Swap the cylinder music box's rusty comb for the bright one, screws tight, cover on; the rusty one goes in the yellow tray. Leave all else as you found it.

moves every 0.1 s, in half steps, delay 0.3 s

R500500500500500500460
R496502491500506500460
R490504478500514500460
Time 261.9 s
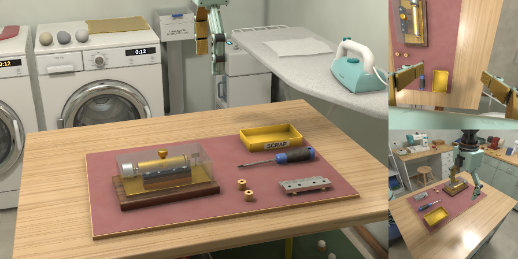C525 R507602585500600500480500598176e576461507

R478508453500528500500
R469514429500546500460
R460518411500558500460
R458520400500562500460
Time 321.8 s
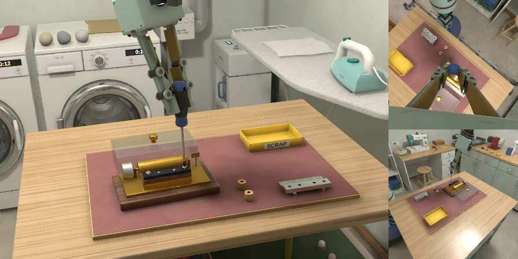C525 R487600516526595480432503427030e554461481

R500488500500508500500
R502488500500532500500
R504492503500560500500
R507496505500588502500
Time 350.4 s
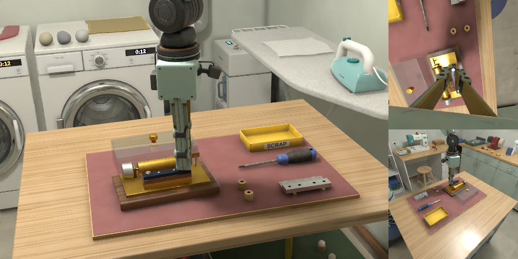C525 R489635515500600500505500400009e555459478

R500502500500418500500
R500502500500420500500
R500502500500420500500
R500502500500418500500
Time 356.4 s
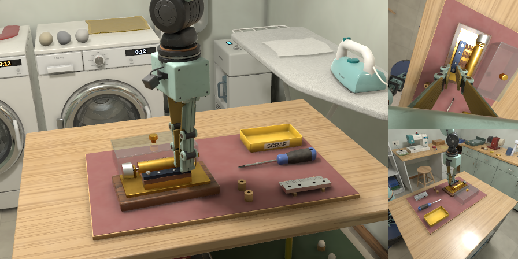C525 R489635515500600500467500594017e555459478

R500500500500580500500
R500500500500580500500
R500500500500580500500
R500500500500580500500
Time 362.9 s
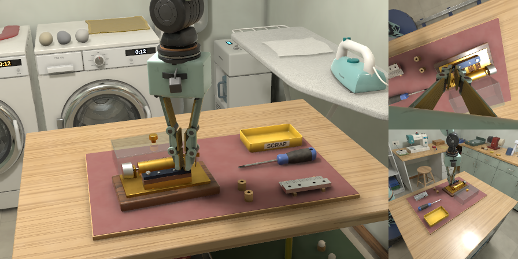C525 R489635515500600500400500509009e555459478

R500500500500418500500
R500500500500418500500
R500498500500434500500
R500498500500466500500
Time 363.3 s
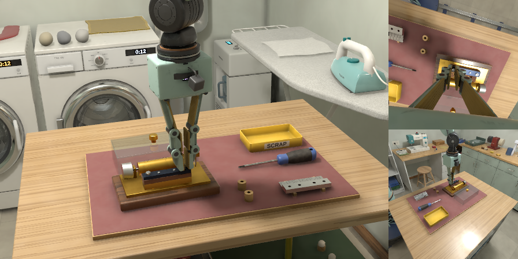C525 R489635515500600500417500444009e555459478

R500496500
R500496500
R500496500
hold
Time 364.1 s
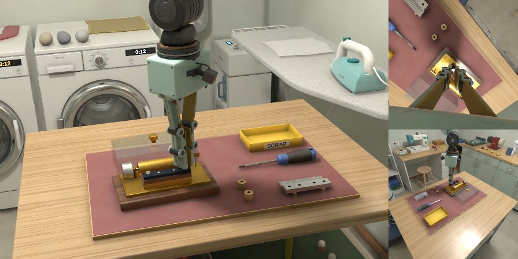C525 R489634515500600500438500422009e555459478

R502452498500502500500
R504450499500508500500
R512458500500532500500
R522472502500558500500
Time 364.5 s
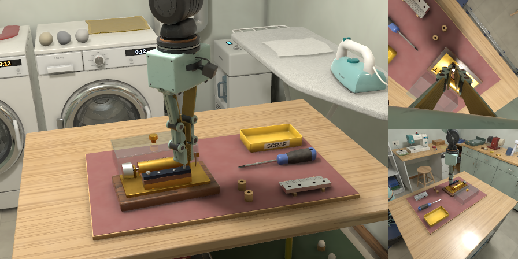C525 R490627514500600500437500423009e558456476

R528490501498576498500
R530504502498582498500
R530512502500584498500
R533510500500584500500
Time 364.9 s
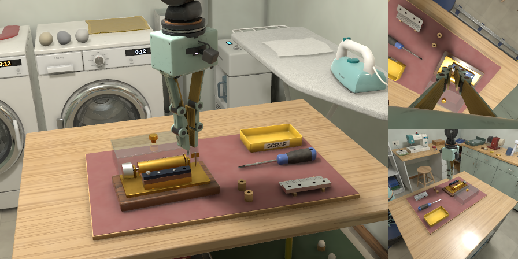C525 R494622515499600500413500451009e564451474

R530508502500584500500
R532510502500584498500
R530510502500586500500
R532510502500586500500
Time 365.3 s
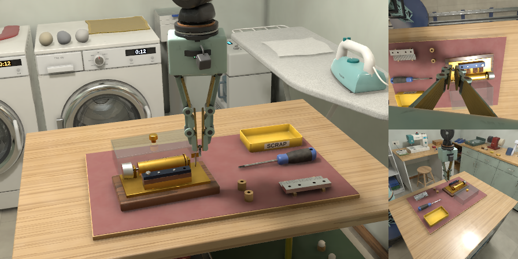C525 R500624515499600500401499513009e567450475

R532510502500584500500
R531510500498584498500
R531510500498586498500
R532508502500586498500
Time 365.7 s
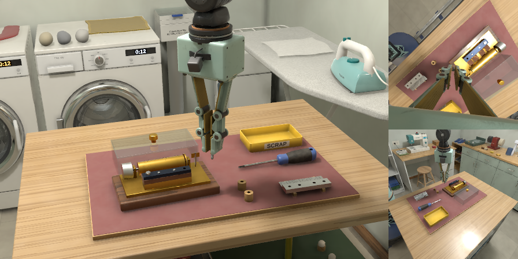C525 R507626515499600500428499570009e569449476

R532510502500586500500
R532508502500584500500
R533510500500584500500
R531514500500584498500
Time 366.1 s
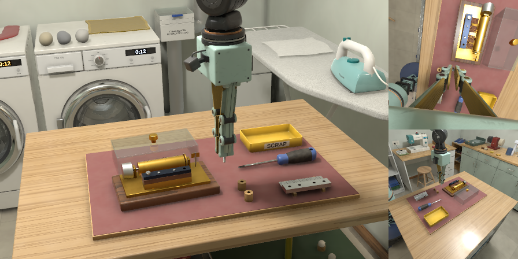C525 R515629515499600500493500600009e571448477

R528526501500576498500
R522538502500562498500
R512542500500536500500
R504536501500512500500
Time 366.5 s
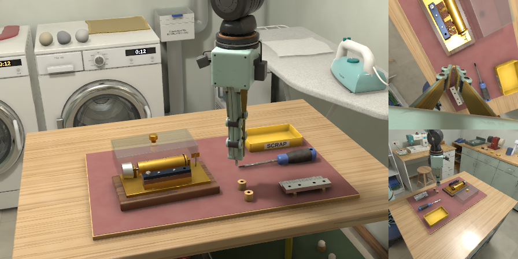C525 R521632516500600501545500589009e573448479

R500520500
R500506500
hold
hold
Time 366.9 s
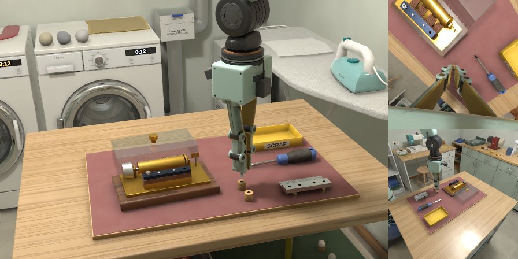C525 R522639516500600500559500581009e569451482

hold
R500502500
R500506500
R500510500
R500512500
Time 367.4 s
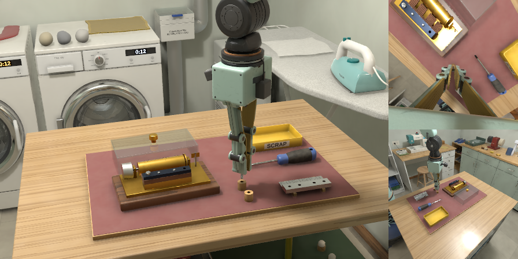C525 R522639516500600500558500581009e569451482

R500514500
R500516500
R500518500
R500516500
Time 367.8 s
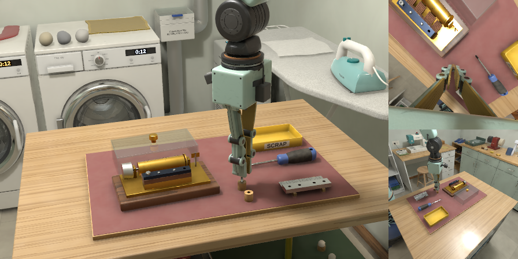C525 R522642516500600500558500581009e567453484

R500512500
R500508500
hold
hold
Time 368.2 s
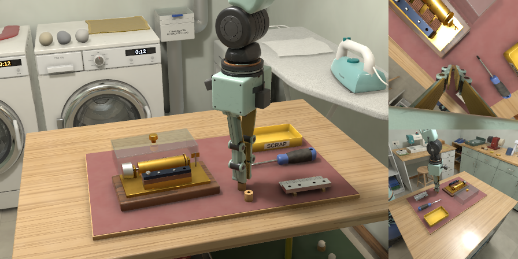C525 R522645516500600500558500581009e565455485

hold
R500500500500500500511
hold
hold
hold
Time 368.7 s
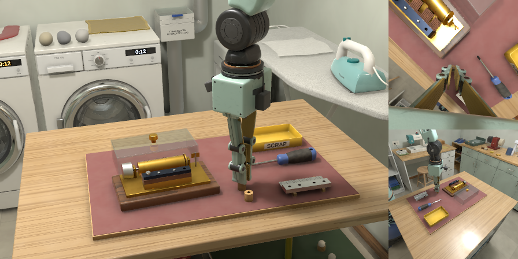C525 R522646516500600500558500581011e565455485

R500492500
R500476500
R498452498500502500500
R494430499498510500500
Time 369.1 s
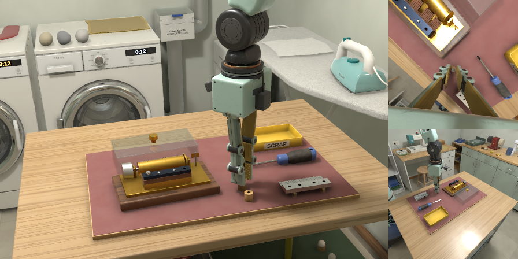C525 R522645516500600500558500581020e565455485

R482428499498528500500
R464450497500554500500
R452476493500570498500
R449490492500574498500
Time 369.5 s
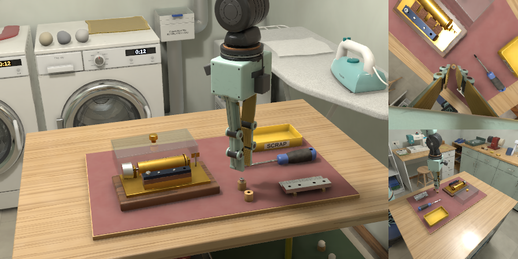C525 R521632516499600500566500575020e572448479

R450498493498574500500
R450500493500574502500
R450502495500574502500
R451500491500574502500
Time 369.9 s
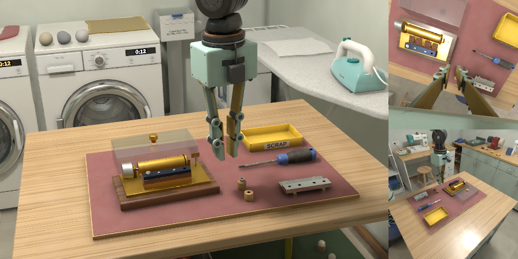C525 R510629514501600500595499531020e569449476

R450500493500574502500
R450500495502574502500
R450502493500574502500
R450500493500576502500
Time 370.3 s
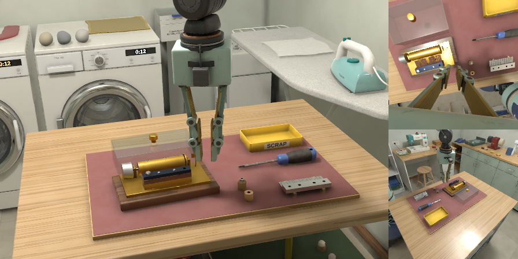C525 R498629512501600500595499469020e563452475

R450498495502576502500
R450500493502574502500
R450500493500574502500
R450500493500574502500
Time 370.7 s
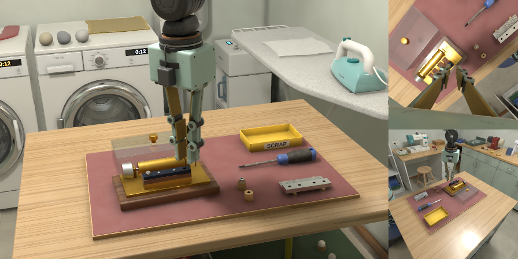C525 R489629511501600500568499427020e557456474

R450500493502576502500
R450502493502576502500
R450502493500574502500
R460508495500558502500
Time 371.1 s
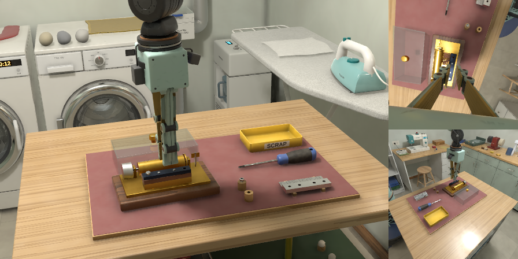C525 R477629510501600500511500401020e551460473

R476518496500536502500
R488516498501518504500
R496508499
hold
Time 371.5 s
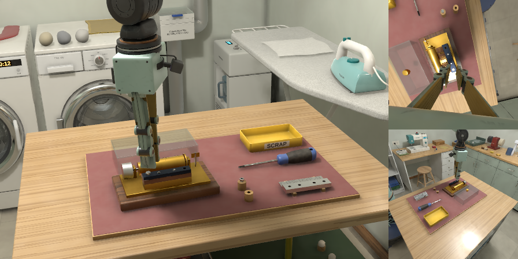C525 R469631509501600500474500403020e546464473

hold
hold
R500508500
R500516502
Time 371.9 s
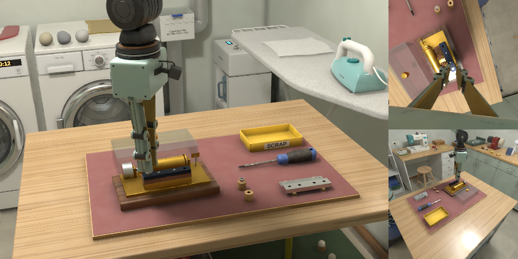C525 R469632509500600500473500404020e546464473

R500518502
R500514500498500498480
hold
R500504500500500500500
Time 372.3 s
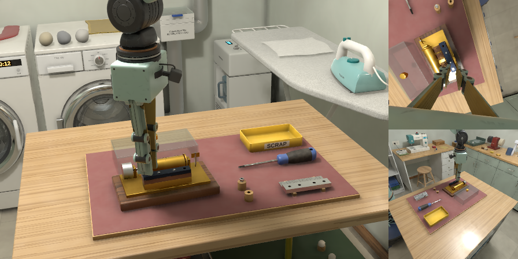C525 R469634509500600500473500404020e545466474

hold
hold
hold
R500500500500494500500
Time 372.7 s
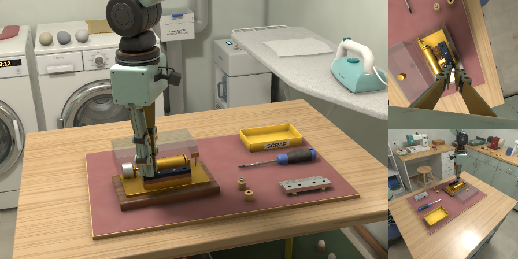C525 R469635509500600500473500404010e544466474

R500500500500466500500
R500500500500436500500
R500500500500422500500
R500500500500418500500
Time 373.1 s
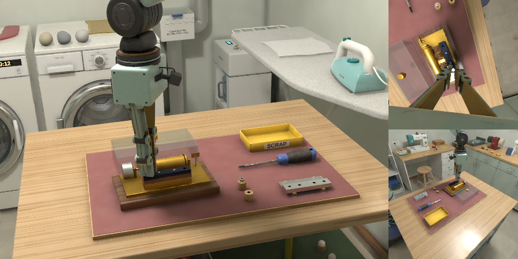C525 R469635509500600500484500401009e544466474

R500500500500418500500
R500500500500420500500
R500500500500420500500
R500500500500420500500
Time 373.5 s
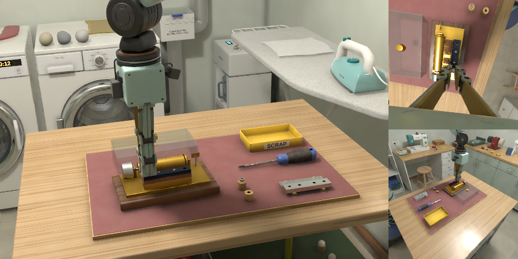C525 R469635509500600500543500410009e544466474

R500500500500420500500
R500500500500420500500
R500500500500420500500
R500500500500420500500
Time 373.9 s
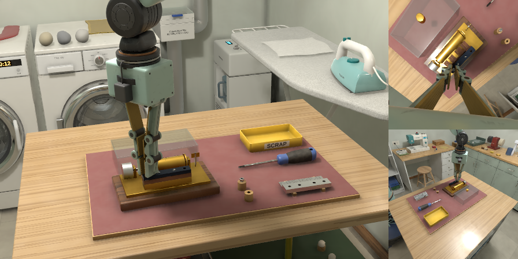C525 R469635509500600500586500450009e544466474

R500500500498418500500
R500500502498420500500
R500500502500420500500
R500500500502420500500
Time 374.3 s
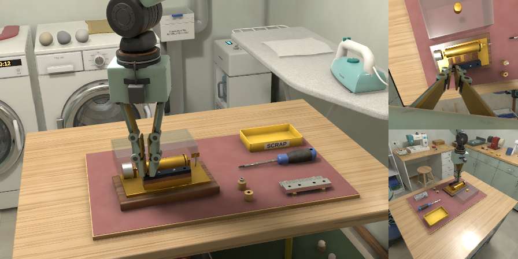C525 R469635509500600500600500509009e544466474

R500500500502418500500
R500500500500420500500
R500500500498420500500
R500500500500420500500
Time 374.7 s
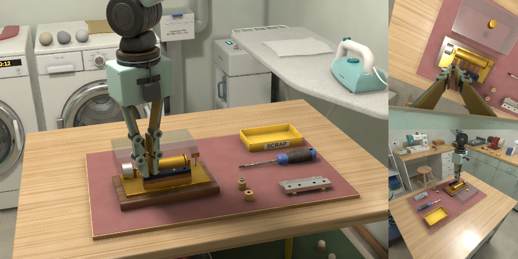C525 R469635509500600500577499564009e544466474

R500500500500420500500
R500500500500420500500
R500500500500418500500
R500500500500418500500
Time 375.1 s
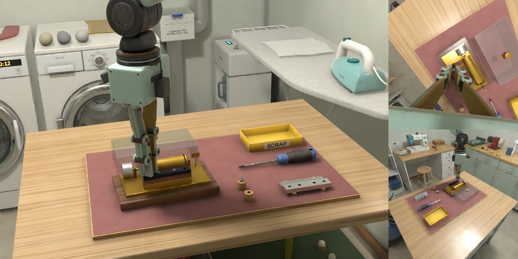C525 R469635509500600500527500596009e544466474

R500500500500420500500
R500500500500420500500
R500500500500420500500
R500500500500420500500
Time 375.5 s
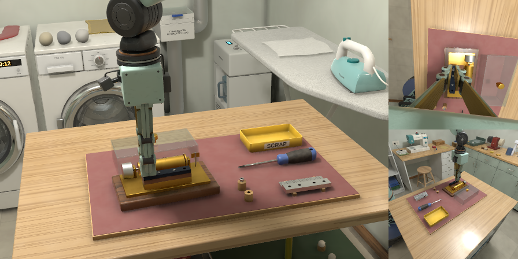C525 R469635509500600500467500594009e544466474

R500500500500420500500
R500500500500420500500
R500500500500420500500
R500500500500420500500
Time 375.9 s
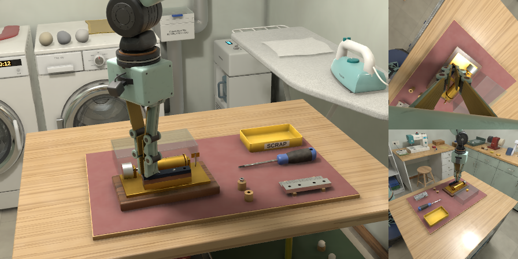C525 R469635509500600500419500558009e544466474

R500500500500418500500
R500500500500418500500
R500500500500420500500
R500500500500420500500
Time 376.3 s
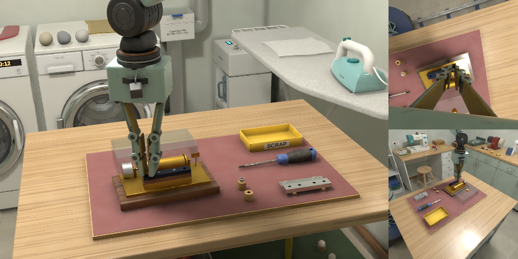C525 R469635509500600500400500501009e544466474

R500500500500420500500
R500500500500420500500
R500500500500422500500
R500500500500448500500
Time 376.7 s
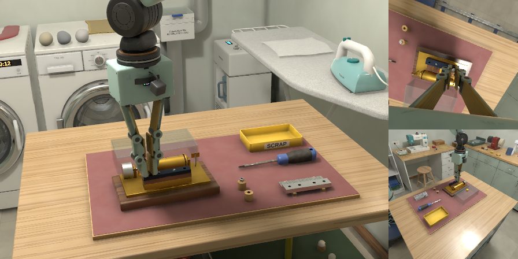C525 R469635509500600500417500444009e544466474

hold
hold
hold
R500500500500500500510
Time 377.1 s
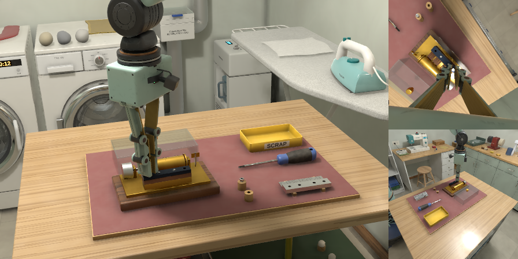C525 R469635509500600500444500417009e544466474

R500500500500500500508
hold
hold
R500502500500512500500
R500500500500536500500
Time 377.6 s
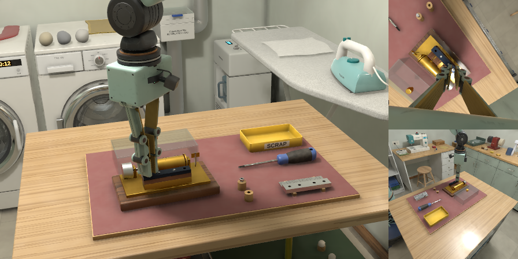C525 R469635509500600500444500417017e544466474

R500500500500558500500
R500500500500572500500
R500502500500578500500
R498502500500580500500
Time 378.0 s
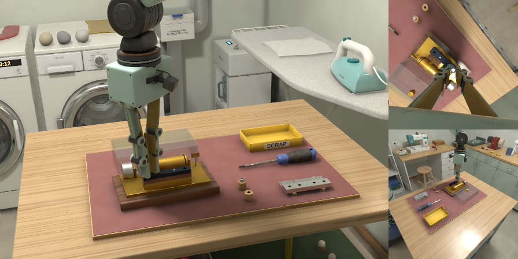C525 R469635509500600500426500433017e544466474

R500500500500580500500
R500500500500580500500
R500500500500580500500
R500500500500580500500
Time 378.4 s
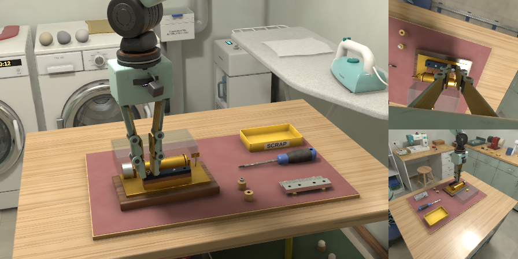C525 R469635509500600500402500479017e544466474

R500500500500580500500
R500500500500580500500
R500502500500580500500
R500500500500580500500
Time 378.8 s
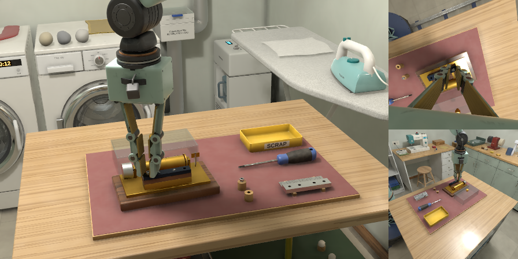C525 R469635509500600500408500539017e544466474

R500498500500578500500
R500500500500578500500
R500502500500580500500
R500500500500580500500
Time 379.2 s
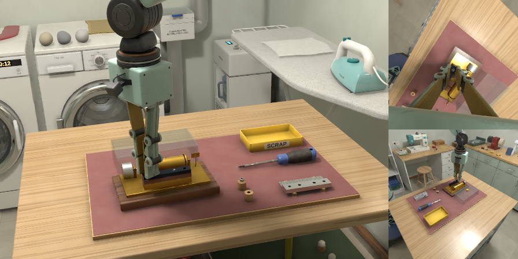C525 R469635509500600500446500584017e544466474

R500498500500580500500
R500500500500580500500
R500500500500580500500
R500500500500580500500
